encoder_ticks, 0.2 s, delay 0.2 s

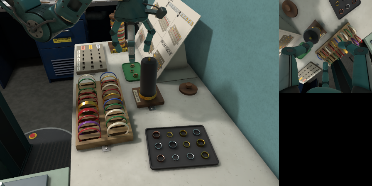R joints 20 38 99 23 -103 145, 563 -144 1027, 1 -10 -99, -90 -42 3, 80, tips 0 -48 153, 42 24 152, -42 24 153. Torso joints 706. Base. Camera 536 -700 1325, 7 76 -64, 100 -8 1
2274,2479,3172,2312,871,3700,80,0,-48,153,42,24,152,-42,24,153,706,0,0,2048

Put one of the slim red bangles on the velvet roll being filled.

2110,2278,3296,2022,935,3543,80,0,-48,153,41,24,153,-42,24,153,706,0,0,2048
